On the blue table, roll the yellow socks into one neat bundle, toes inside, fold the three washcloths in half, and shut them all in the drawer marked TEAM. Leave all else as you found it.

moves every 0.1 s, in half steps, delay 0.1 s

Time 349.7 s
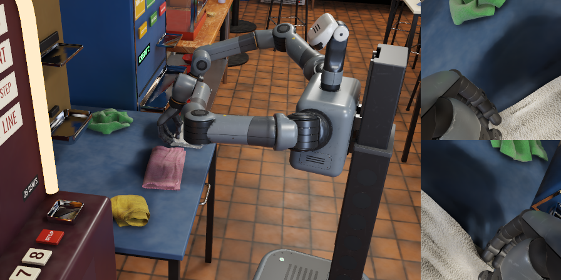C529 R484728720534594495407534512022t517529623i525568624m506569624r485570622e574649736 L473726668533594495593466487016t516467623i525435625m506433625r485429623e494669575

Rt500491500i501506500r500505499 Lt501513500i501488499m500491499r500496498
Rt500499500m500503500 Lt501503500i500496500m500498500
Lt500499500i500501501m500502501
hold
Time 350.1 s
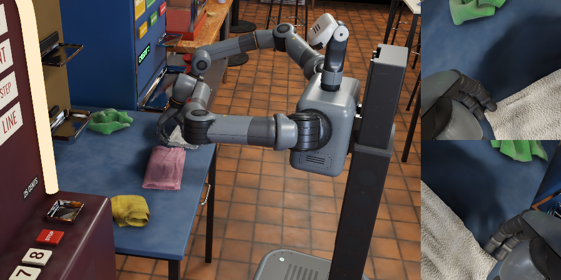C529 R484728721534594495407534512047t517515624i526578625m506578624r485577621e574649736 L473726668533594495593466487049t517485623i527420624m506420624r485422621e494669575

hold
R500498500 L500498500
hold
L498498500
R498498500 L498498500
R498496500 L498498500
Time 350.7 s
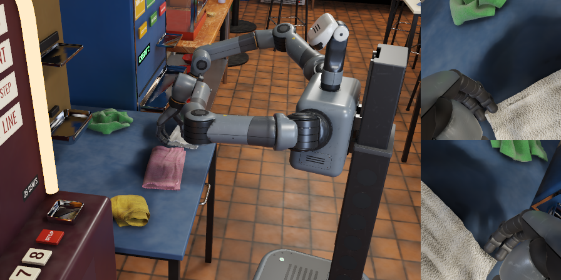C529 R484727721534594495407534512046t517515624i526578625m506578624r485578621e573649736 L472726668533594495593466487046t517484623i526422625m506422625r485422621e494668575

L498496500
R498498500
R498498500 L498498500
R498496500 L498498500
